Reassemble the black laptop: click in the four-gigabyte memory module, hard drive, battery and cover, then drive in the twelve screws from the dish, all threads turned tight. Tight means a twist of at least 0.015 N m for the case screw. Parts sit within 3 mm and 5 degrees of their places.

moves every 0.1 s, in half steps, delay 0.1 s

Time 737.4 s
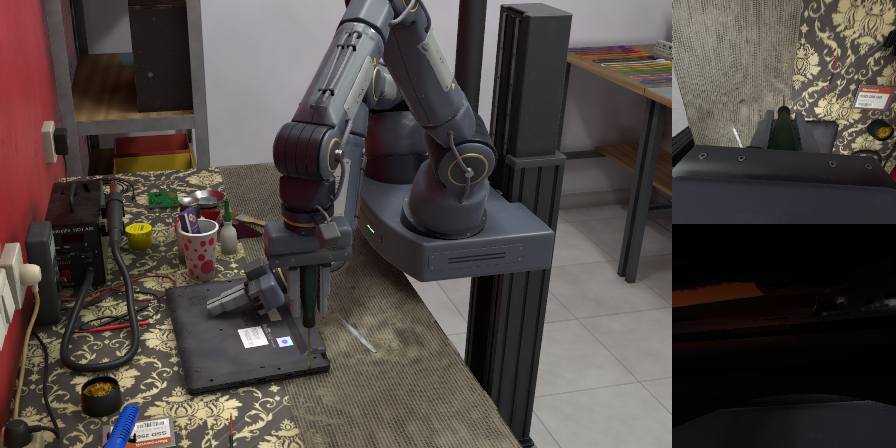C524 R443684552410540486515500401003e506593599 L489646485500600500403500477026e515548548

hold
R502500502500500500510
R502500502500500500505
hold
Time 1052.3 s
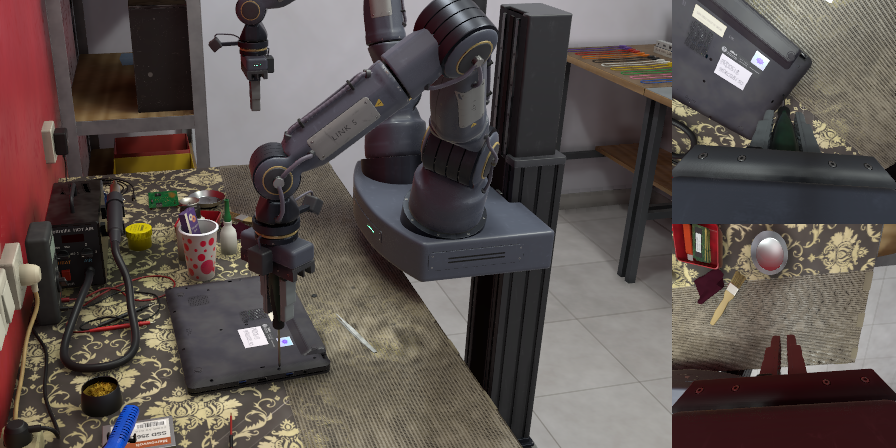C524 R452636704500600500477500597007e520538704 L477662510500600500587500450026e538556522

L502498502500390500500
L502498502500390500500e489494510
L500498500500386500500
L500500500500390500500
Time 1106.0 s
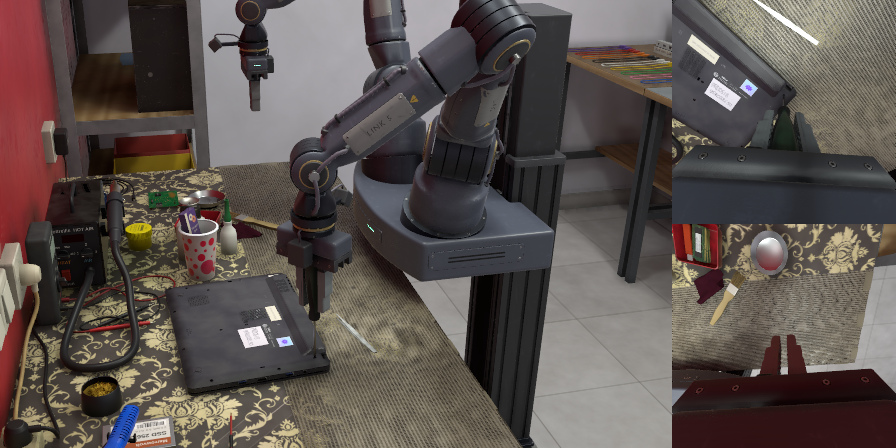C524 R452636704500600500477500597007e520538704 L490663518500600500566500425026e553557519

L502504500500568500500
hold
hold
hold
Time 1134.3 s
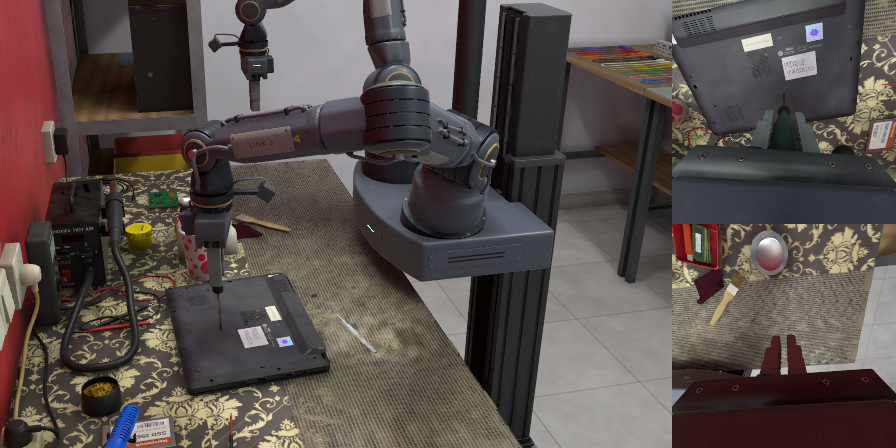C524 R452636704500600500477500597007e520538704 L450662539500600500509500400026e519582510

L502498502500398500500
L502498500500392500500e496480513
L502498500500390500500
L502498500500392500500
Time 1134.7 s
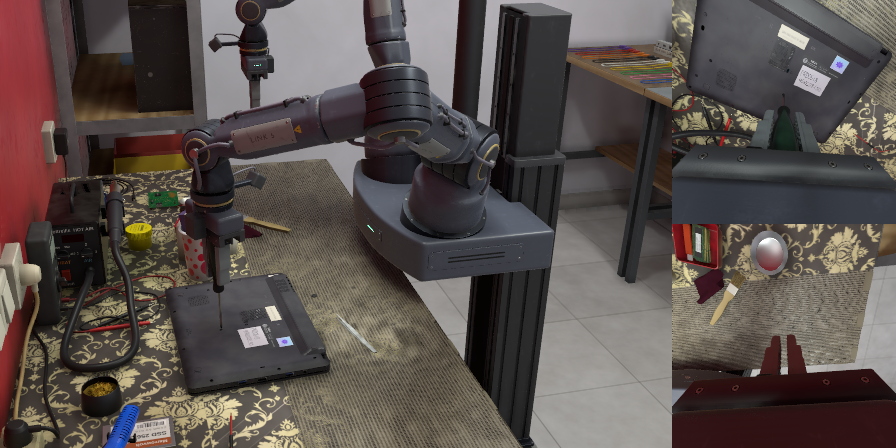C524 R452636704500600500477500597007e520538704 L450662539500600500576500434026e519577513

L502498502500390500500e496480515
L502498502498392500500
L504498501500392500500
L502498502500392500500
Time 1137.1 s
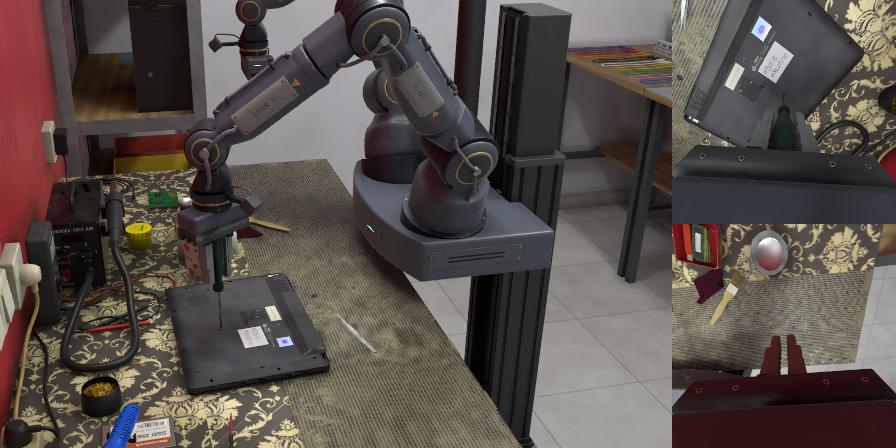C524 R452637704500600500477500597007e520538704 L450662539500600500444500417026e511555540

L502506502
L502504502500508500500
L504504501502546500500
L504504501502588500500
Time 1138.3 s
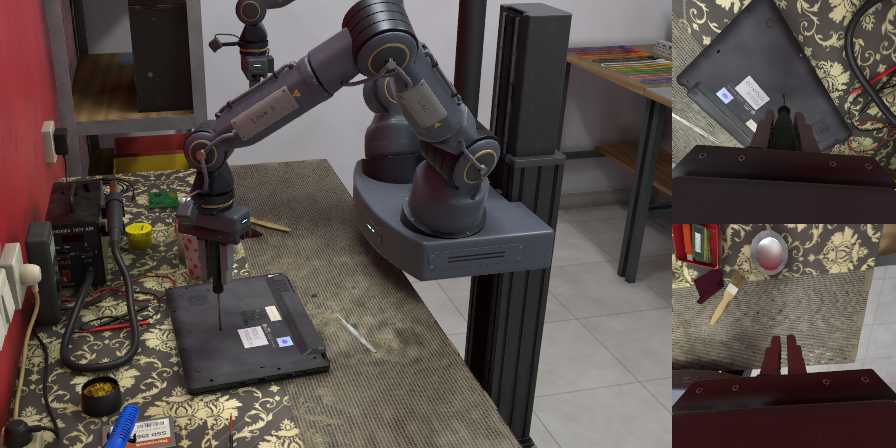C524 R452637704500600500477500597007e520538704 L450663539500600499419500558026e514562528

L506506499500612500500
L504506499500610500500
L504506497500610498500e504526473
L504506497500612498500
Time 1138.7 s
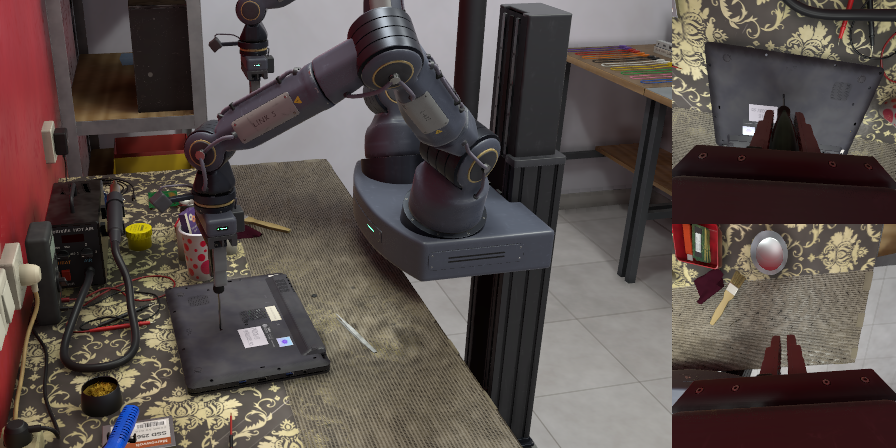C524 R452636704500600500477500597007e520538704 L450663539499600500477500597026e516564525

L504506497500612500500
L504506497500612500500
L504506497500614500500e504528475
L502506498500610500500
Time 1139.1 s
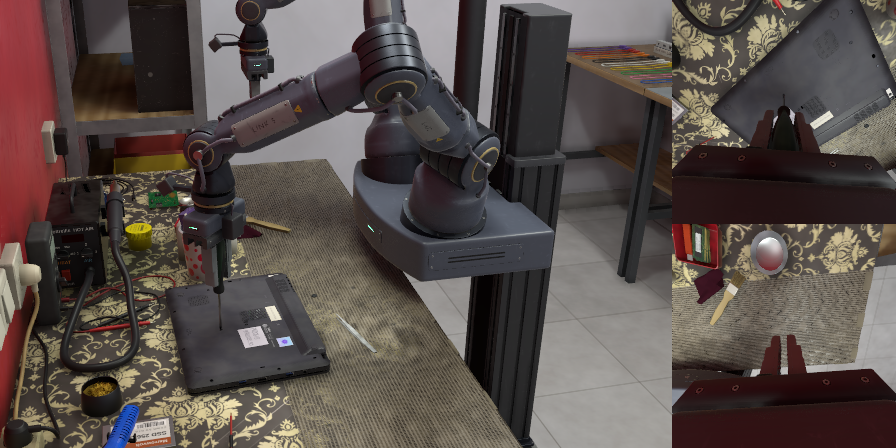C524 R452636704500600500477500597007e520538704 L450663539500600500564500577026e517570519

L502506498500610500500
L502506500500612500500
L502506500500612500500e502530477
L502506500500610500500
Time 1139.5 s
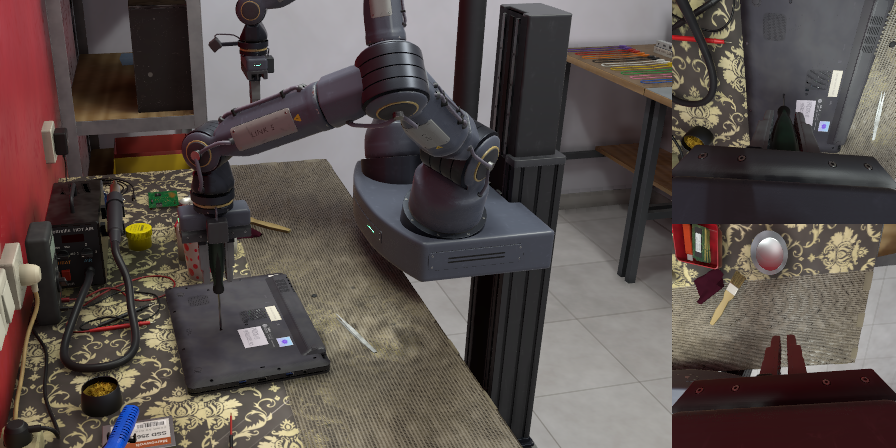C524 R452636704500600500477500597007e520538704 L450663539500600500600500506026e518574515

L502506498500610500500
L502506500500614500500e503528481
L502506500500612500500
L502506500502610500500
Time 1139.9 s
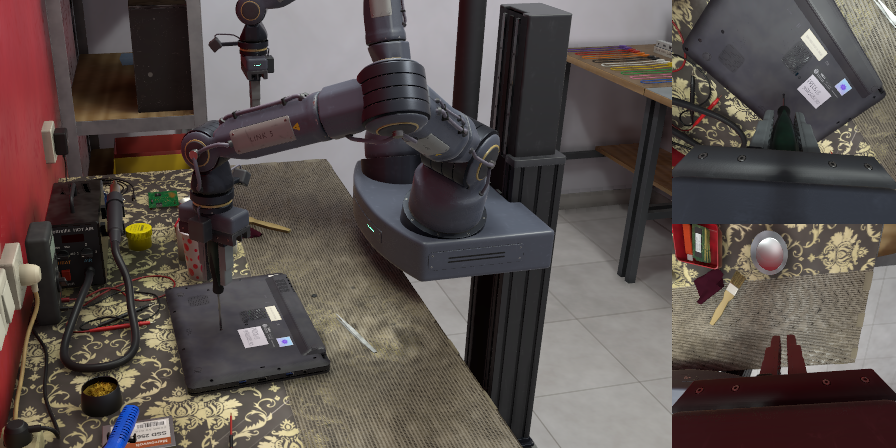C524 R452636704500600500477500597007e520538704 L450663539500600499573499432026e518579512

L502506498502610500500e503532481
L502506500502606500500
L504506499500566500500
hold
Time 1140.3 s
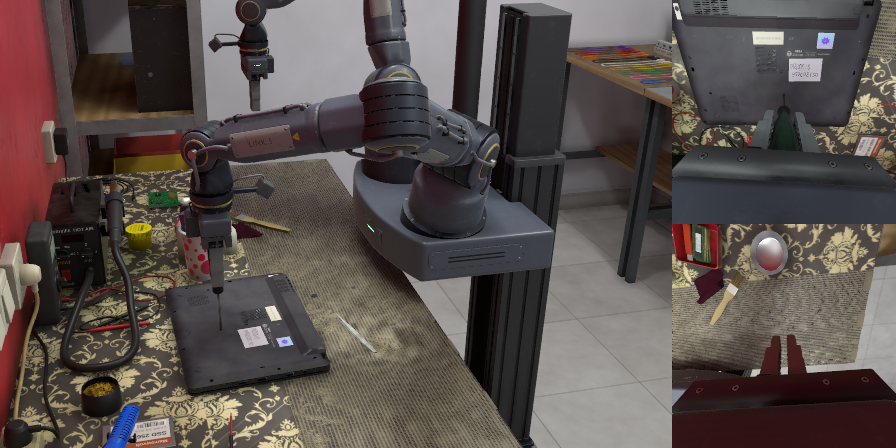C524 R452636704500600500477500597007e520538704 L449663539500600500507500400026e519583509

hold
hold
L502498500
L502494500500494500500
L502492500500456500500
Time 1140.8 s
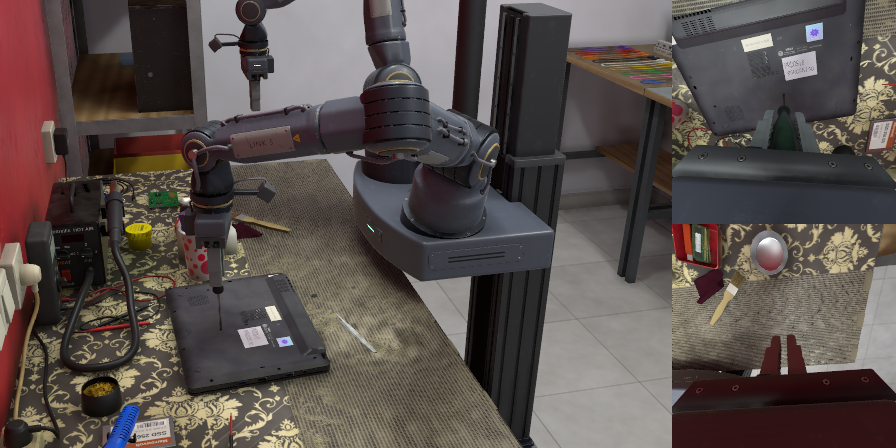C524 R452637704500600500477500597007e520538704 L450663539500600500502500400026e519583509

L504494499500416500500e501484508
L502496500500396500500
L502498500500390500500
L502498500498390500500e498478512
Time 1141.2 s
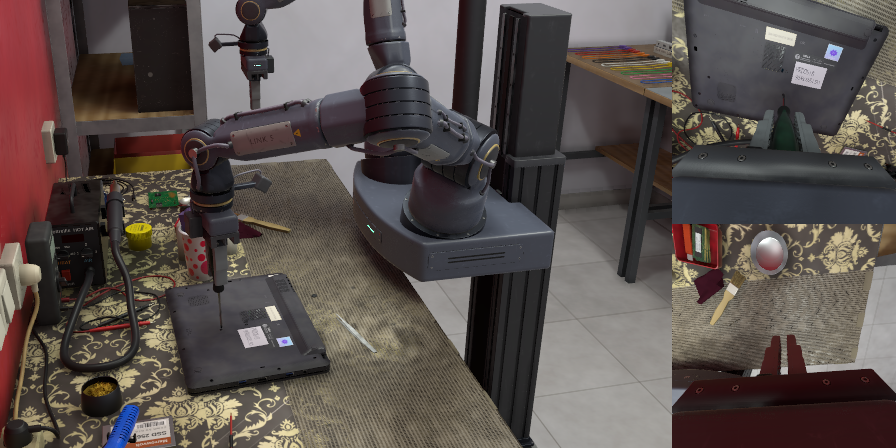C524 R452636704500600500477500597007e520538704 L450662539500600500561500420026e519578512

L504498499498392500500
L504498499500390500500
L502498502500392500500
L502498502500390500500e496480515
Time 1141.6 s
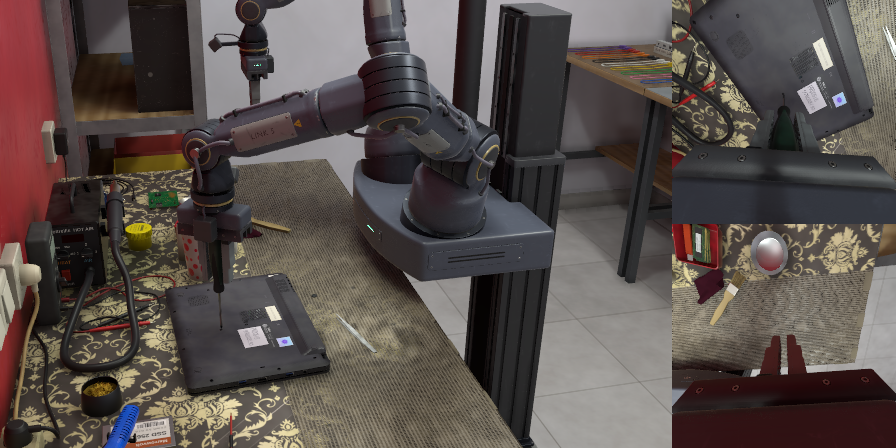C524 R452636704500600500477500597007e520538704 L450662539500600500599500489026e518573515

L502498502500390500500
L502498502500394500500
L502498502500392500500
L502498502498392500500e495484517
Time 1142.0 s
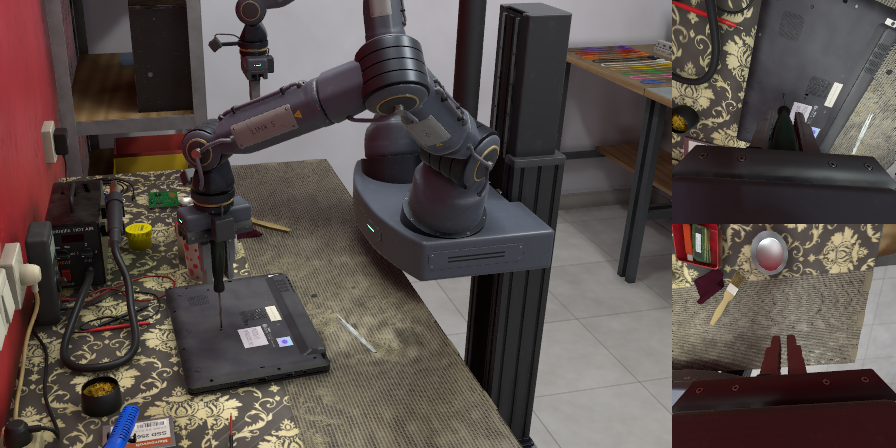C524 R452636704500600500477500597007e520538704 L450662539501600500582499557026e518570518

L502498502498390500500
L500498502500392500500
L500498500500390500500
L502500500500390500500
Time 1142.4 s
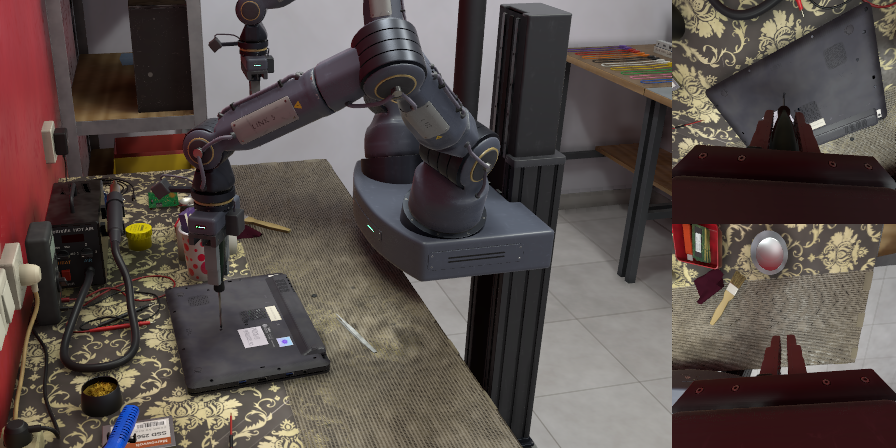C524 R452636704500600500477500597007e520538704 L450662539501600500505500600026e516565524

L502498502500390500500e495486519
L500498502500392502500
L500498500498394500500
L500498500500392500500
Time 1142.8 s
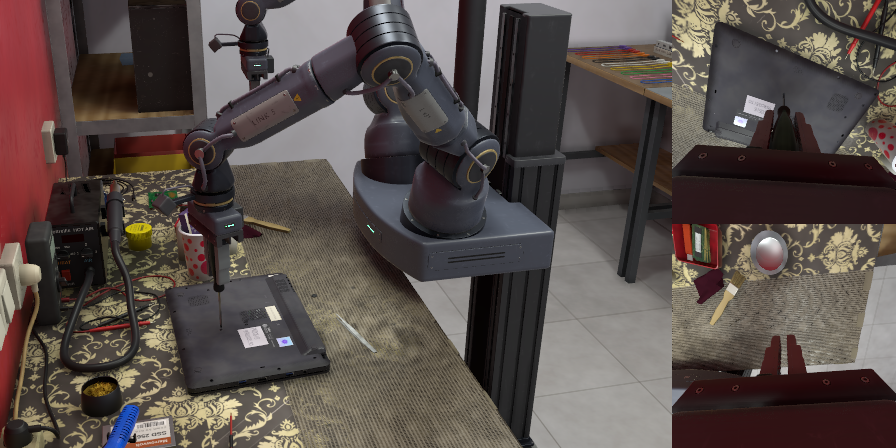C524 R452636704500600500477500597007e520538704 L450662539500600500430500571026e515561529

L502498500500392500500e493488519
L502498500500392500500
L502498500500392500500
L500498500498390500500
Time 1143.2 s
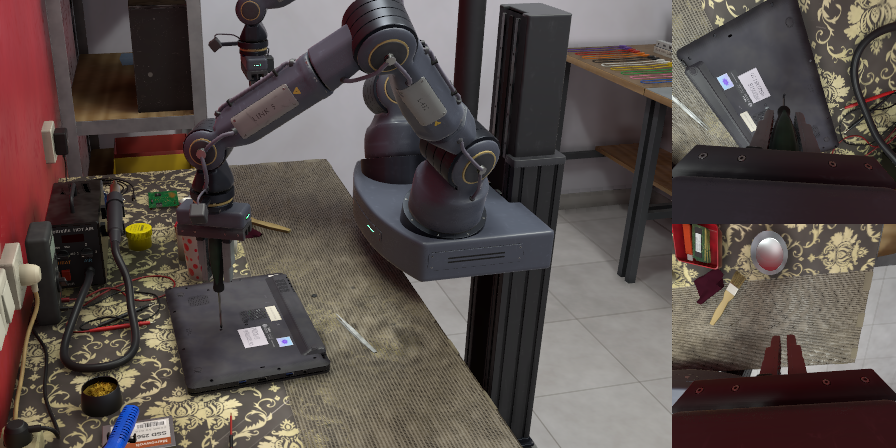C524 R452636704500600500477500597007e520538704 L450662539500600500400500499026e513558534

L500498500498390500500e491490522
L500498500498390500500
L502500500500398502500
L502502500500436502500
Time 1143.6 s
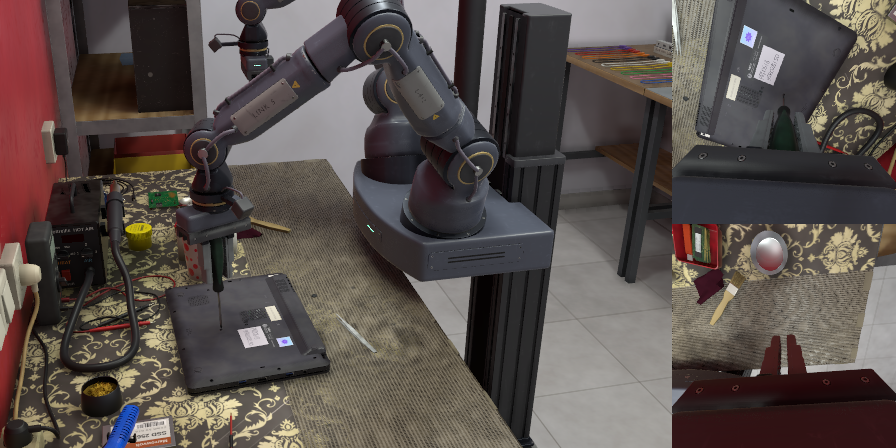C524 R452636704500600500477500597007e520538704 L449662539500600500432500427026e512555539

L502504500500478500500
L502506500
L502504500500508500500
L502504500500546500500
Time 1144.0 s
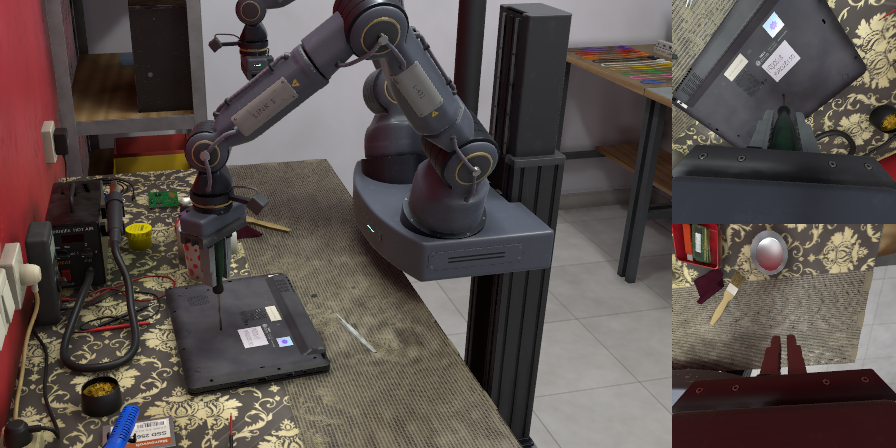C524 R452636704500600500477500597007e520538704 L449663539500600500447500415026e511555540

L502506502500586500500e504514475
L504506501500608500500
L504506499500612500500
L504506499502614500500
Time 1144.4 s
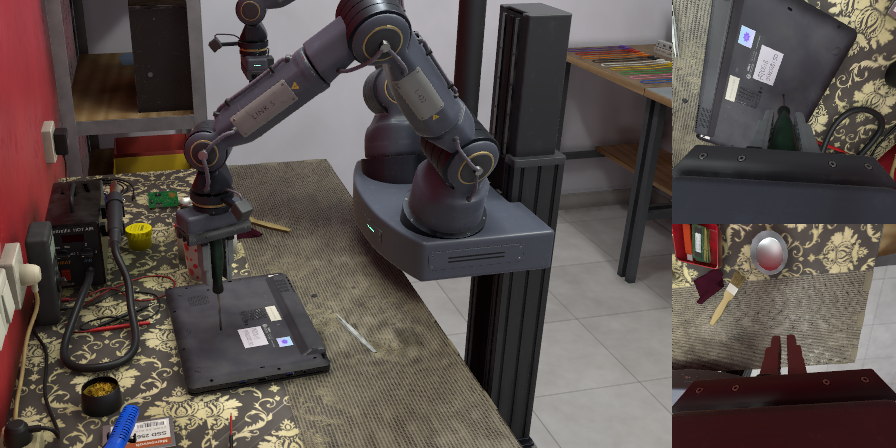C524 R452636704500600500477500597007e520538704 L450663539500600500408500461026e512558535

L504506499502612500500e507520468
L504506499500612500500
L504506499500612500500
L504506499500610500500
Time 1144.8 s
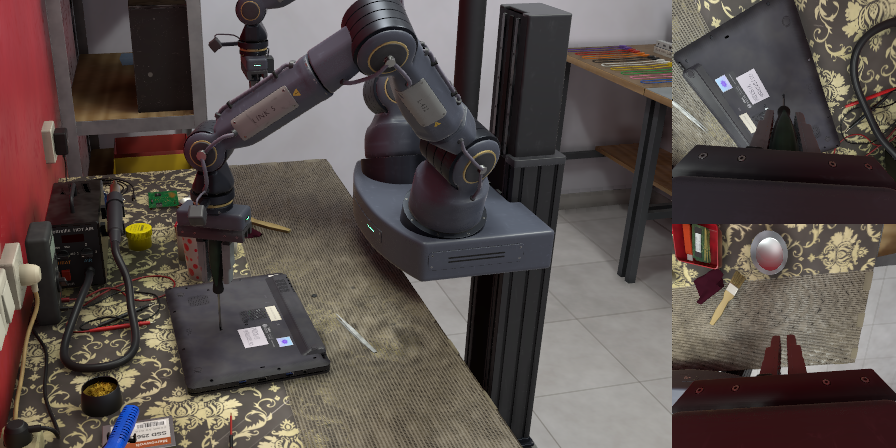C524 R452636704500600500477500597007e520538704 L450663539500600500409500541026e514561530

L504506499500612500500e506522473
L504506499500612500500
L504506499500614500500
L504506497500610500500e504524475
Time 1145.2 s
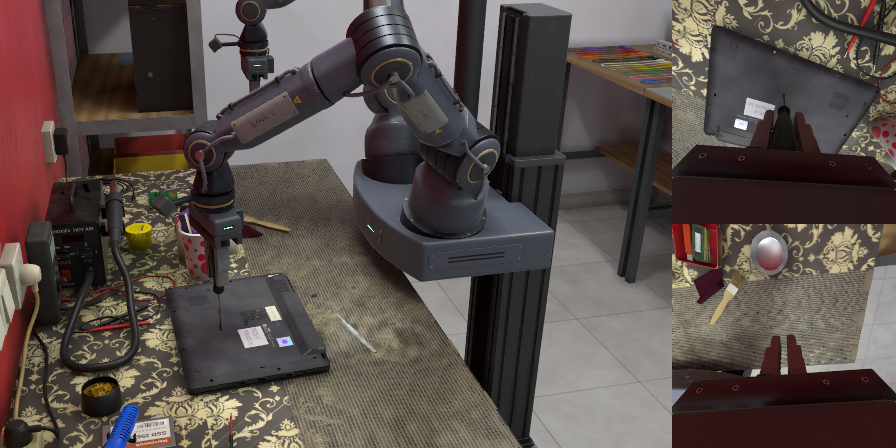C524 R452636704500600500477500597007e520538704 L450663539500600500468500595026e516564525

L504506497500610500500
L504506497500610500500
L504506497498612500500e502526475
L504506497500610500500
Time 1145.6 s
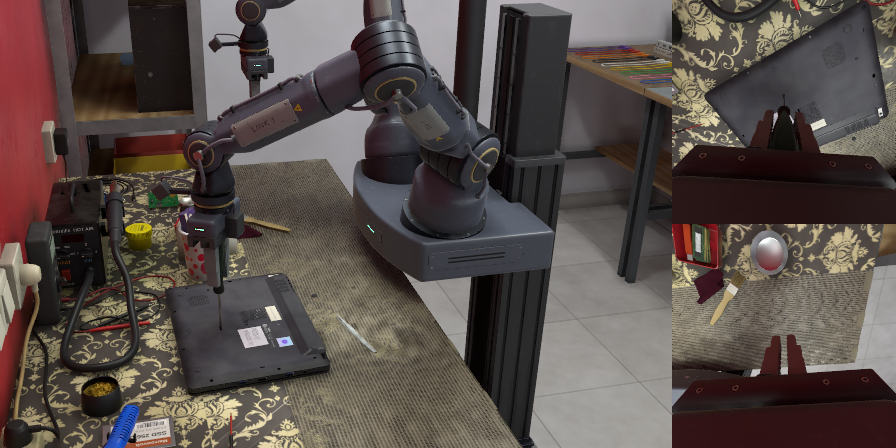C524 R452636704500600500477500597007e520538704 L450663539500600500546500589026e517569520

L502506498500612500500
L502506500500612500500
L502506500500612500500e503528479
L502506498500614500500
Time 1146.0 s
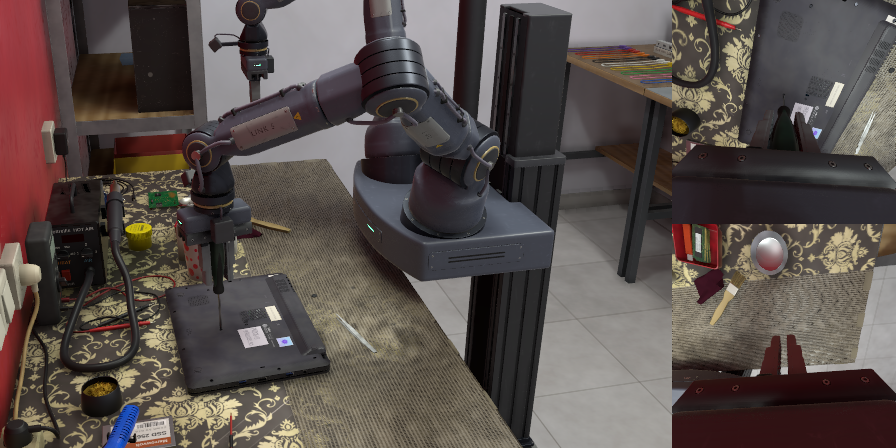C524 R452636704500600500477500597007e520538704 L450663539500600500593500537026e518572517

L502506498500610500500
L502506500500612500500e503530479
L502506500500610500500
L502506500500614500500
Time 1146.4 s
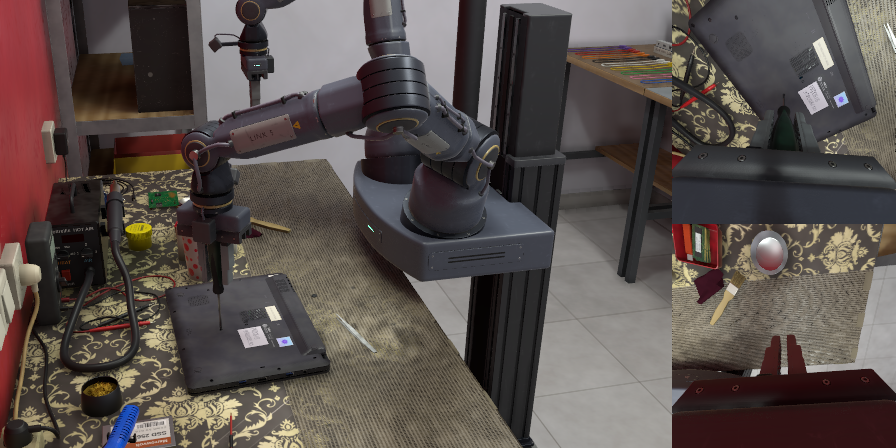C524 R452636704500600500477500597007e520538704 L450663539500600500586500449026e518578512

L502506500502612500500e503528483
L502506500502610500500
L502506500500604500500
L504506499500568500500e502522488
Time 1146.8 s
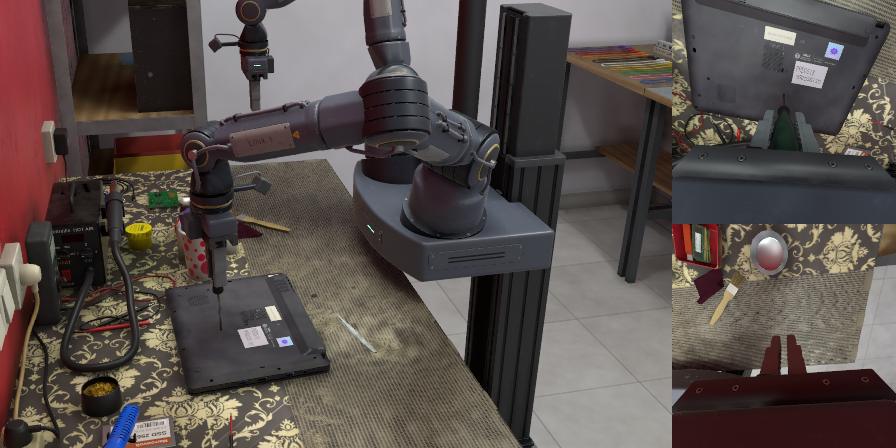C524 R452636704500600500477500597007e520538704 L449663539500600500522500402026e518583510

hold
hold
L504504497500502500500
hold
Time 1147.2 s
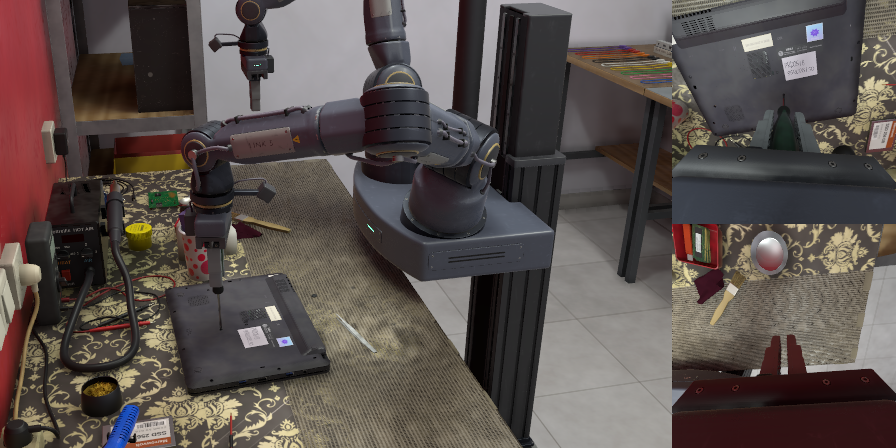C524 R452636704500600500477500597007e520538704 L450663539500600500503500400026e519584509

hold
L502504500
hold
L502498500
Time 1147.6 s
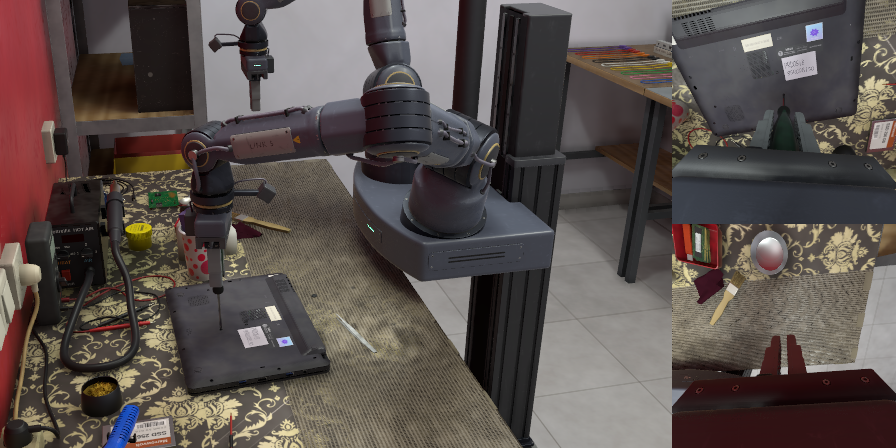C524 R452636704500600500477500597007e520538704 L449663539500600500502500400026e519584509

L504494499500494500500
L504492499500456500500
L502494500500414500500
L502498500500396500500e498478512
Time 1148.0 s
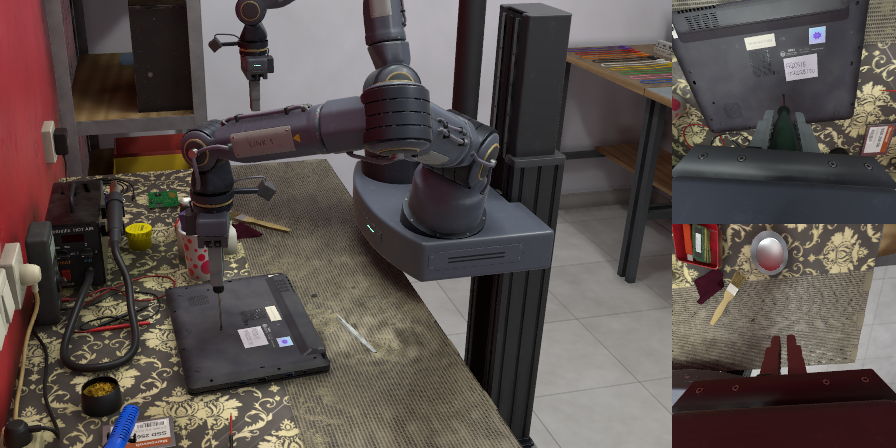C524 R452636704500600500477500597007e520538704 L450662539500600500516500401026e519583510

L502498500500392500500
L502498500500392500500e498480512
L502498500498388500500
L502498500498390500500
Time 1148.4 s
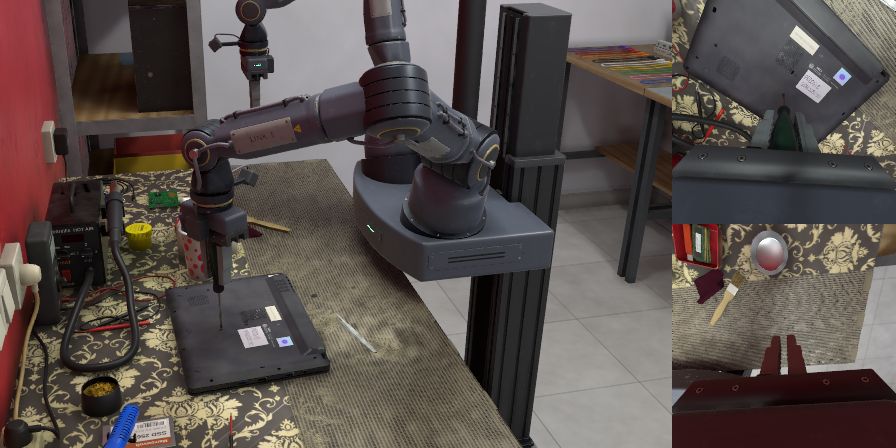C524 R452636704500600500477500597007e520538704 L450662539500600500581500442026e519578512

L502498502500392500500e498480514
L502498502500390500500
L502498502500392500500
L502498502500392500500e497480517
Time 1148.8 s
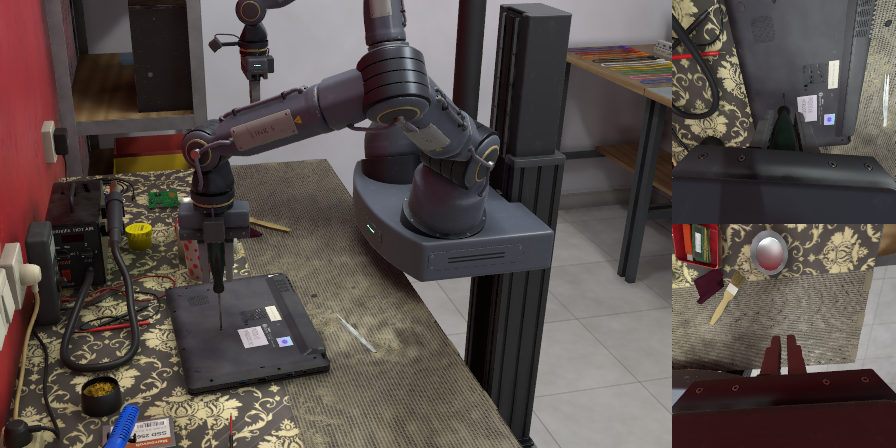C524 R452636704500600500477500597007e520538704 L450662539501600500598499520026e518573516

L502498502500390500500
L502498502500390500500
L502498502500392500500e495482517
L502498502498392500500
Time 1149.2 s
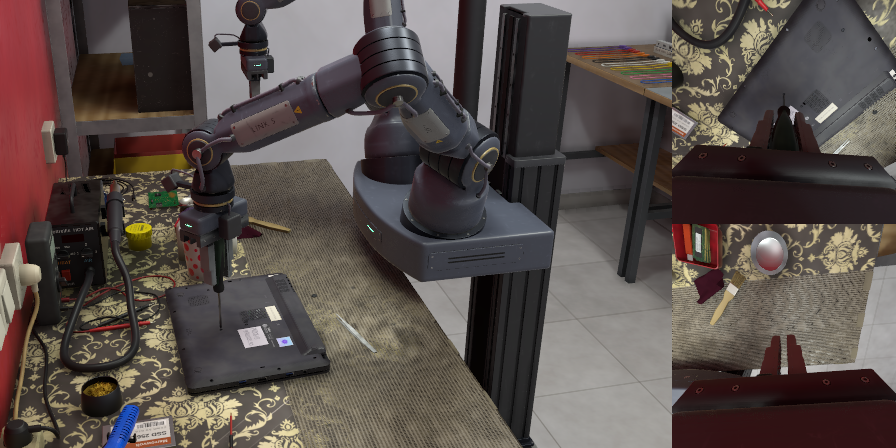C524 R452636704500600500477500597007e520538704 L450662539500600500544500590026e517567521

L502498500498392500500
L500498502500390500500e493484519
L500498502500392500500
L500498500500390500500
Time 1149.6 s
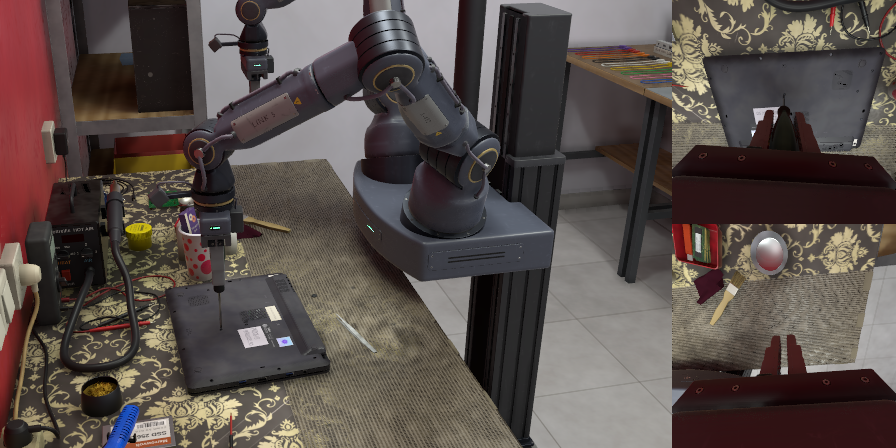C524 R452636704500600500477500597007e520538704 L450662539500600500465500594026e515563526

L502498500500390500500
L502498500500390502500e495488519
L502498502500392500500
L502498500500392500500
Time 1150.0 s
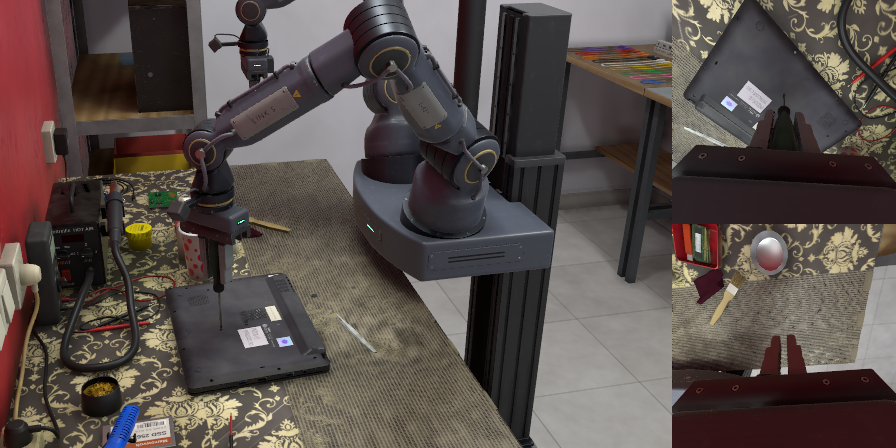C524 R452637704500600500477500597007e520538704 L450662539500600500408500539026e514560531

L500498500498390500500
L500498500498390500500e491490522
L500498500500390500500
L502498500500392500500
